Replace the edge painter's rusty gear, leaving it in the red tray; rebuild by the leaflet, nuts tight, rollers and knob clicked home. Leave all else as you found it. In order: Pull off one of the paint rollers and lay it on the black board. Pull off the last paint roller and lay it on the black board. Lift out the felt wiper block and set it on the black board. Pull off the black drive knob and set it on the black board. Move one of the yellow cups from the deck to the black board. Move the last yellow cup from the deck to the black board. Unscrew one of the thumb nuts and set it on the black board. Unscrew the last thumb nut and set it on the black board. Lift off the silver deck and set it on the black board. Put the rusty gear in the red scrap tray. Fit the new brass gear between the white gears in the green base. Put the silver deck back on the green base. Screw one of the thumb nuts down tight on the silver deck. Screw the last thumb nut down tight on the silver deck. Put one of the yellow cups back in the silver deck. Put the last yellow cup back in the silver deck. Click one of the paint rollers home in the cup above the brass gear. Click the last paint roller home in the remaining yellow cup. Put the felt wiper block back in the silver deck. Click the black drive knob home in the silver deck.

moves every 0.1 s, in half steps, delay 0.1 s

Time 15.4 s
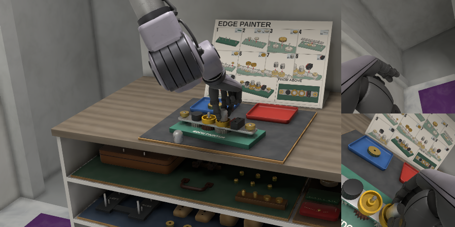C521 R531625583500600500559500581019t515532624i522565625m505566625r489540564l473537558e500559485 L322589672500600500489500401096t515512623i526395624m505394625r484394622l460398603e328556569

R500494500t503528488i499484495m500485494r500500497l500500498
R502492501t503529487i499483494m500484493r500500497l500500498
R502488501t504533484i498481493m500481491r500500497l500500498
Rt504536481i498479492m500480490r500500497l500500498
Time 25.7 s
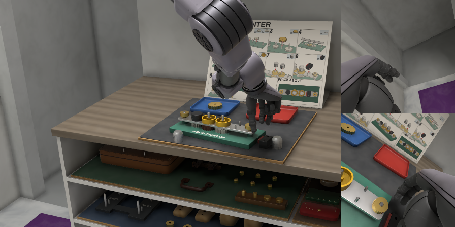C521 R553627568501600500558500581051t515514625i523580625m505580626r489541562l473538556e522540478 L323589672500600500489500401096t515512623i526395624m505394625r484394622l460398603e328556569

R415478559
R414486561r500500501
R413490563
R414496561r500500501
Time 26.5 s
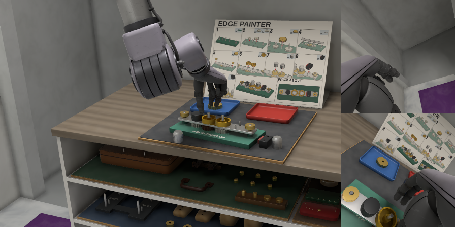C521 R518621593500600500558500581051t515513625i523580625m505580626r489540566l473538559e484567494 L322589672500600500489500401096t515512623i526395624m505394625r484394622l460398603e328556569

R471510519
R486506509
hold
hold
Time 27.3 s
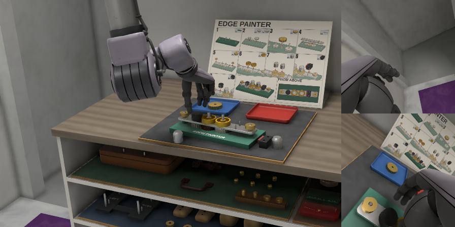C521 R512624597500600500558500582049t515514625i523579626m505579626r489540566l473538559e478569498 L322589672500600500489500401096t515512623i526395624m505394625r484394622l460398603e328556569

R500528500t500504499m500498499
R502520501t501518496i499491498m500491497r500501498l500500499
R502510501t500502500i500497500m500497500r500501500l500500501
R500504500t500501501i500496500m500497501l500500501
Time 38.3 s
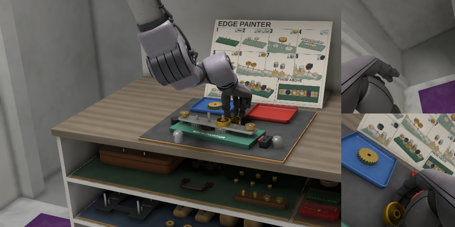C521 R542639609500600500558500582041t514518624i523574625m505575625r488542557l472539551e497566517 L322589672500600500489500401096t515512623i526395624m505394625r484394622l460398603e328556569

R500472500t500499500i500502500m500501500
R498460495t500496500i500505500m500504500r500499502l500499502
R496450488r500499505l500499504
R488442470t501497500m500503500r500499505l500499506
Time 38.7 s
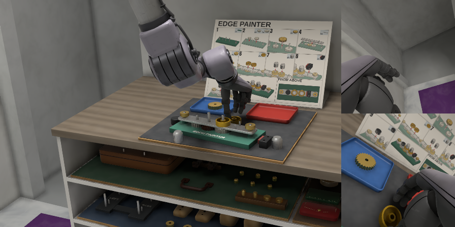C521 R542632608500600500558500581048t514515624i523578625m505578625r488541558l473538552e500565513 L322589672500600500489500401096t515512623i526395624m505394625r484394622l460398603e328556569

R479442449r500499506l500499505
R471450426l500500504
R465466418r500500503
R466482422
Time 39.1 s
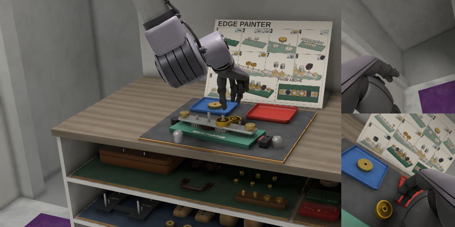C521 R538622599501600500558499581051t515514624i523580625m505580625r489540565l473537558e503562500 L322589672500600500489500401096t515512623i526395624m505394625r484394622l460398603e328556569

R473496436r500500501l500500501
R481504454
R488510470
R492508486
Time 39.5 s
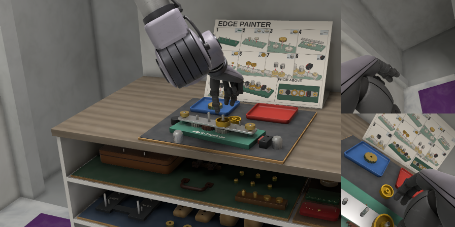C521 R532620585501600500558500581051t515513624i523580625m505580625r489540566l473538560e503557485 L322589672500600500489500401096t515512623i526395624m505394625r484394622l460398603e328556569

hold
R500500500
hold
R500502500
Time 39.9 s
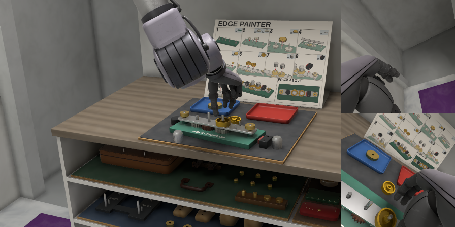C521 R531621584500600500558500582051t515513624i523580625m505580625r489540566l473538560e503557484 L322589672500600500489500401096t515512623i526395624m505394625r484394622l460398603e328556569

R498510499
R499518497
R499526497
R500532500
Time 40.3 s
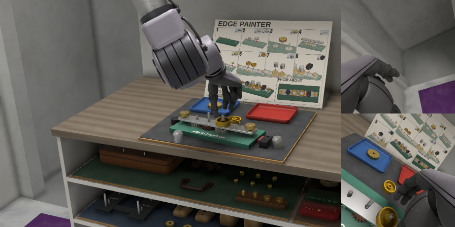C521 R531623583500600500558500582051t515513624i523580625m505580625r489540566l473538560e501558485 L322589672500600500489500401096t515512623i526395624m505394625r484394622l460398603e328556569

R499530502
R500524500t500502500i500498500m500498500
R501516498t500505500i500495500m500495500
Rt500505500m500495500
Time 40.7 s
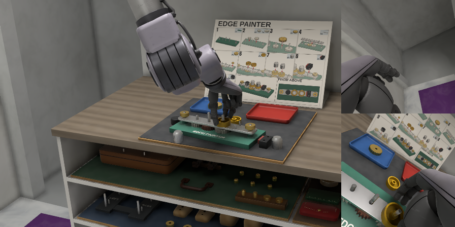C521 R531629584500600500558500582049t515514624i523579625m505579625r489540566l473538560e498560486 L322589672500600500489500401096t515512623i526395624m505394625r484394622l460398603e328556569

R500504500t500505500i500495500m500495500
Rt500504500i500495500m500498500
R500500500t500504500i500500499m500501500
R500500500t500502500i500498500m500498500
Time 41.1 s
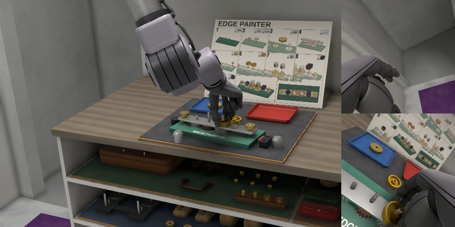C521 R531630584500600500558500582040t515519624i523574626m505575626r489540566l473538560e498560487 L322589672500600500489500401096t515512623i526395624m505394625r484394622l460398603e328556569

Rt501509498i500494499m500494498r500500498l500500498
R501500503t501515496i499490498m500490497r500500497
Rt501515497m500492498r500500497l500500497
Rt501511498i500494499m500494499r500500497
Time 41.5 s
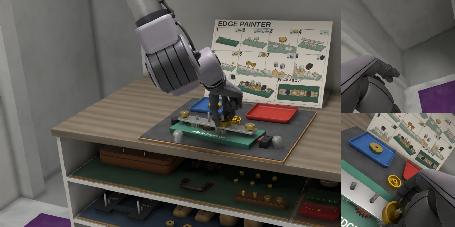C521 R531630584500600500558500582037t515521624i523573625m505573625r489540564l473538558e498560487 L322589672500600500489500401096t515512623i526395624m505394625r484394622l460398603e328556569

Rr500500497l500500498
Rt501512498r500500497l500500498
R500496500r500500497l500500498
R500492500
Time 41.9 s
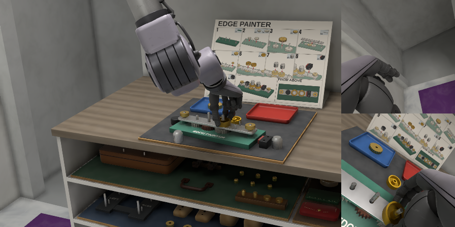C521 R531630584500600500558500582038t515520624i523573625m505573625r489540560l473538555e498560487 L322589672500600500489500401096t515512623i526395624m505394625r484394622l460398603e328556569

R500484500r500501497l500501498
R500474500
R501462498
R506458500r500501499l500501498
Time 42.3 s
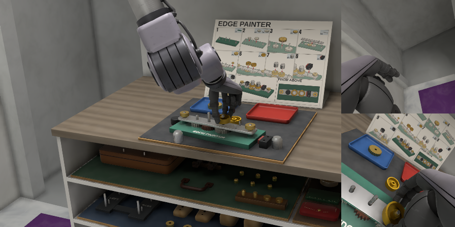C521 R531625584500600500558500582038t515520624i523573625m505573625r488541557l473539553e501558485 L322589672500600500489500401096t515512623i526395624m505394625r484394622l460398603e328556569

R529462507
R559474514500496500500
R587490519500494500500
R603504523500492500500
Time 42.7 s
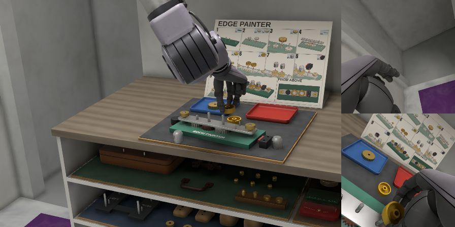C521 R539619586500600500556500583038t515520624i523573625m505573625r488542556l472540551e514552487 L322589672500600500489500401096t515512623i526395624m505394625r484394622l460398603e328556569

R602522525500492500500t501513498r500501500l500501500
R598538523500492500500t501515497i499493499m500493498
R581554518500492500500t502516497i499492499m500492498
R561564513501492498500t502517496i499491498m500491497
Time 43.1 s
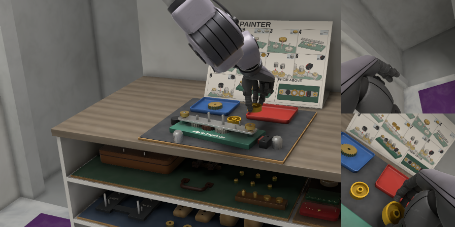C521 R560624590500600500552501586037t515521624i523573625m505573625r488543556l472540551e521550498 L322589672500600500489500401096t515512623i526395624m505394625r484394622l460398603e328556569

R533562509501494498500
R516556504
R504538501
R500526500
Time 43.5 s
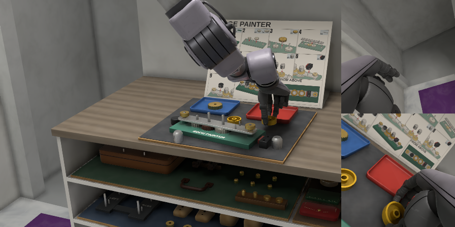C521 R566636592500600500549500587037t515521624i523572625m505573625r488543556l472540551e517555506 L322589672500600500489500401096t515512623i526395624m505394625r484394622l460398603e328556569

R498516499
R500510500
R501506498
R500502500
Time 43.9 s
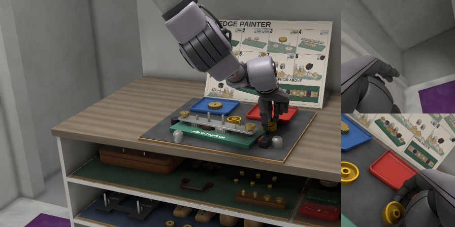C521 R566639591500600500549500587037t515521624i523572625m505573625r488543556l472540551e516556508 L322589672500600500489500401096t515512623i526395624m505394625r484394622l460398603e328556569

hold
Rt501514497i500493499m500493498
Rt501511498i500495499m500495499
R500502500t500504500i500498500m500498500
Rt501500500i500501500m500501500
Rt500499500
Ri500501500m500501500
R498496499i500501500m500501500
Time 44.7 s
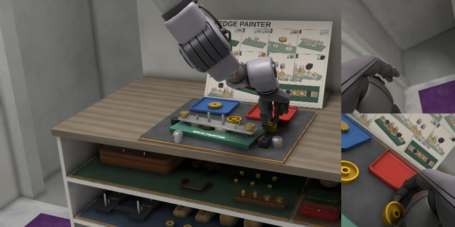C521 R566639591500600500549500587041t515518624i523574625m505574625r488543556l472540551e515556508 L322589672500600500489500401096t515512623i526395624m505394625r484394622l460398603e328556569

R500488500t500498500i500503500m500503500
R500480500t500494500i501506500m500506500r500499503l500499502
R502474501500502500500t500498500i500501500m500501500r500499505l500499504
R499470497500522500500r500498506l501498505
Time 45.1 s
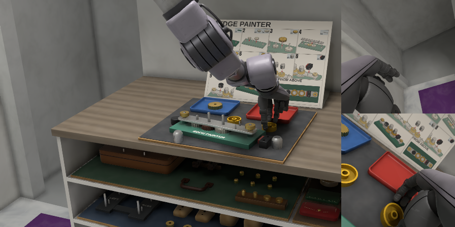C521 R566636591500600500549500587049t515515624i523578625m505579625r488542559l472540553e517555506 L322589672500600500489500401096t515512623i526395624m505394625r484394622l460398603e328556569

R496466494500548500500t500502500i500498500r500498506l500498505
R487464489499576502500l500499504
R481458482500594500500r500500503
R477462472500600500500
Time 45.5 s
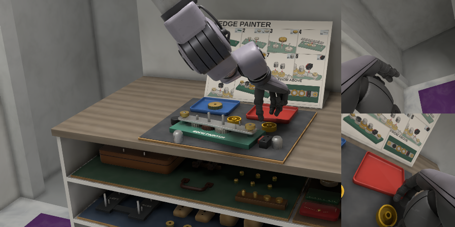C521 R564628589500600500583500555045t515516624i523577625m505577625r489540565l473538559e514557502 L322589672500600500489500401096t515512623i526395624m505394625r484394622l460398603e328556569

R470468462498606499500r500500501l500500501
R465476458498606499500
R462482460498604499500
R463488458497604501500
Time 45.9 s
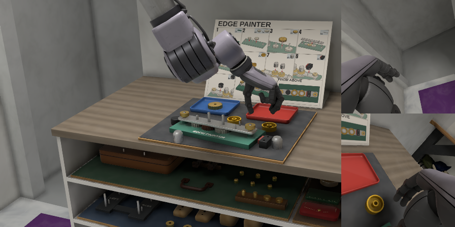C521 R558622581500600501599500484045t515516624i523577625m505577625r489540566l473538559e505562507 L322589672500600500489500401096t515512623i526395624m505394625r484394622l460398603e328556569

R464492456497604501500
R466500461497602501500
R470504467497596501500
R479506477497580503500
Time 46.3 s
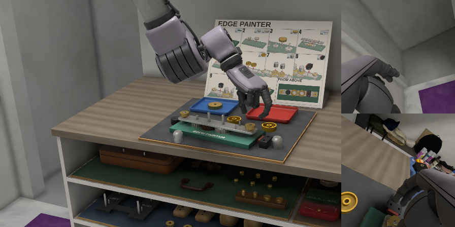C521 R551622573501600501564500423045t515516624i523577625m505577625r489540566l473538559e502564517 L322589672500600500489500401096t515512623i526395624m505394625r484394622l460398603e328556569

R486508486497558503500
R494506493497532503500
hold
hold
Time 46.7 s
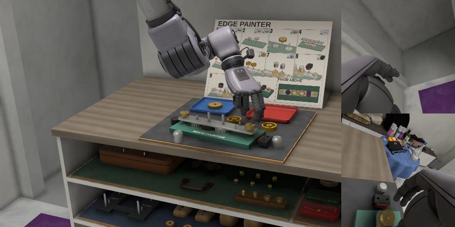C521 R549623571500600500541500409045t515516624i523577625m505577625r489540566l473538559e504563521 L322589672500600500489500401096t515512623i526395624m505394625r484394622l460398603e328556569

hold
R500512500t500503500i500497500m500497500
R502526501t500505500i500495500m500495500
R500532500
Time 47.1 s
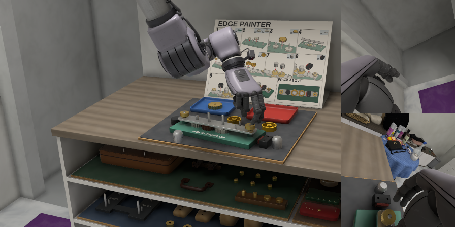C521 R549625571500600500541500409040t515519624i523574625m505574625r489540566l473538559e503564522 L322589672500600500489500401096t515512623i526395624m505394625r484394622l460398603e328556569

R499530502t500502500i500499500m500499500
R498520499t501510498i500496499m500495498r500500498l500500499
R500510500t500502500i500498500m500497500r500500501l500499500
Rt500503500i500496500m500496500r500500501
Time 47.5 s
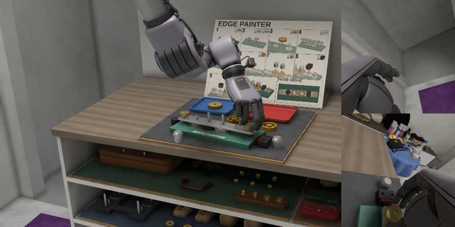C521 R549630571500600500541500409028t516526623i523570625m505569624r489540565l473538559e501564524 L322589672500600500489500401096t515512623i526395624m505394625r484394622l460398603e328556569

Rt499501501m500497501r500500501
Ri500496500m500496500
Rt500503500i500497500m500496500
R501500498t500504500i500496500m500496500
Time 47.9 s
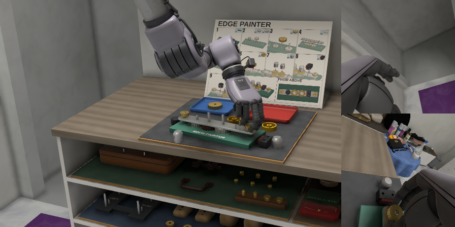C521 R549630571500600500541500409022t515527624i522566625m505564625r489540566l473537559e501564524 L322589672500600500489500401096t515512623i526395624m505394625r484394622l460398603e328556569

Rt500504500i500501500m500496500
Rt500505499i500499500m500498500
R500500500500496500500t501515495i500494498m500495497r500500497l500501498
R500500500500470500500t502522492i499490497m500491495l500500497
R501500498500440500500t502516495i499492498m500493497r500500497
R501500498501414498500t502517495i499491498m500491497r500500497l500500498
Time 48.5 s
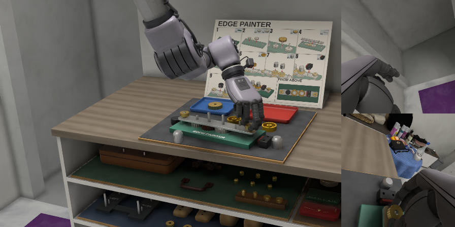C521 R549630571500600500553500415019t515530624i522565625m505563624r489540564l473537557e500565519 L322589672500600500489500401096t515512623i526395624m505394625r484394622l460398603e328556569

R501500498501398498500t502519494i499490498m500490497r500500497l500500498
R501500498502394501500t503522493i499489497m500490496r500500497l500500498
R501500498502390501500t503524491i499488496m500489495r500501497l500500498
R501500498502390501500l500501498
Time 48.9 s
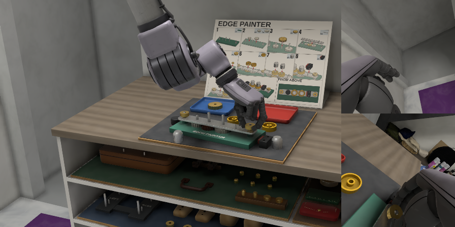C521 R549630571500600499592500461019t515530624i522565625m505562625r489540560l473537555e498565505 L322589672500600500489500401096t515512623i526395624m505394625r484394622l460398603e328556569

R500500500503392499500r500501497l500501498
R500498500502390501500
R500498500502390501500t502519494i499491497m500492497
R500498500502400501500t500506498i500497499m500497499r500500501
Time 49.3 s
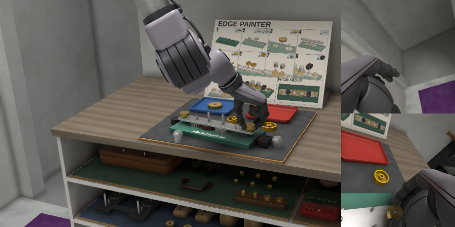C521 R549630571500600499593500536018t515530624i522565625m505562625r488541557l473538553e505557486 L322589672500600500489500401096t515512623i526395624m505394625r484394622l460398603e328556569

R500498500502420501500t500499500i500501500m500501500l500500501
R500498500502454501500
R503498499502482501500t500499500r500500501
R520498497i500501500m500501500
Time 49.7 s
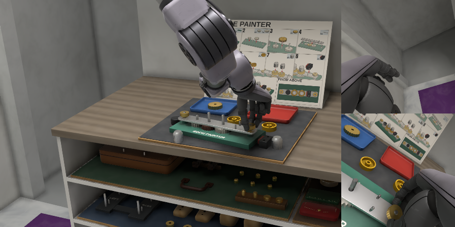C521 R549629571501600500559500581022t515528624i522567625m505564625r488541558l473538553e516546479 L323589672500600500489500401096t515512623i526395624m505394625r484394622l460398603e328556569

R539500500t500498500i500503500m500503500
R545500517t500494500i501506500m500508500r500499502l500499502
R535498537t500494500r500499505l500499504
R511500549t500495500i500502500r500499506l500500504
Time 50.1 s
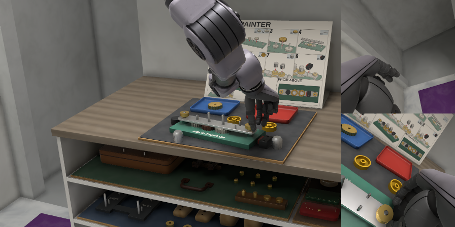C521 R555630571500600500558500581030t515524624i523570625m505567625r488541559l473538554e519545482 L323589672500600500489500401096t515512623i526395624m505394625r484394622l460398603e328556569

R490500548l500500503
R468500533r500500503l500500502
R454500512t506501500
R452502490t508497501l500500501
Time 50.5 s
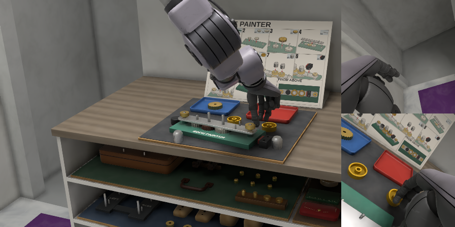C521 R555629580501600500557499582032t510525623i523572625m505572625r489540565l473537559e516550488 L323589672500600500489500401096t515512623i526395624m505394625r484394622l460398603e328556569

R465506467t506493501
R489504455t503490502
R508504456t499490502
R528502468t496492501
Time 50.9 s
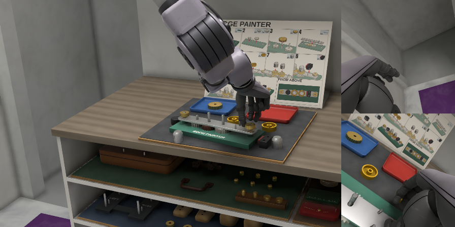C521 R549629576500600500558499581033t521524624i523572625m505572625r489540566l473537559e515549483 L322589672500600500489500401096t515512623i526395624m505394625r484394622l460398603e328556569

R540502481t494497500
R540498507t496500500
R528500528t497503500
R507500542t499505499
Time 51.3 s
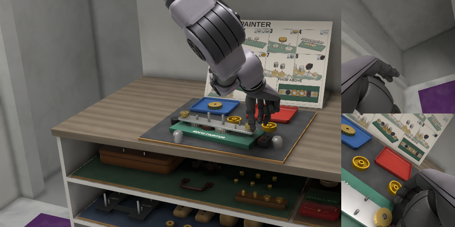C521 R557629573500600500558500581041t515516625i523572625m505572625r489540566l473537559e520546484 L323589672500600500489500401096t515512623i526395624m505394625r484394622l460398603e328556569

R486500542t501506499
R465500529t503506499
R454500512t506504500
R456502485t506499501
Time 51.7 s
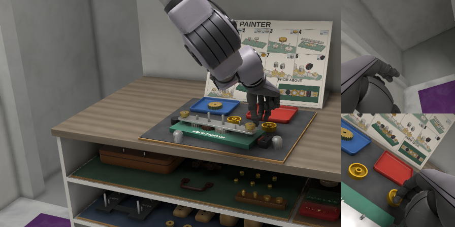C521 R556629580501600500558500582032t511524623i523572625m505572625r489540566l473537559e517550488 L323589672500600500489500401096t515512623i526395624m505394625r484394622l460398603e328556569

R471504465t504495502
R491504458t502492502
R508504458t498489502
R526504465t495489501
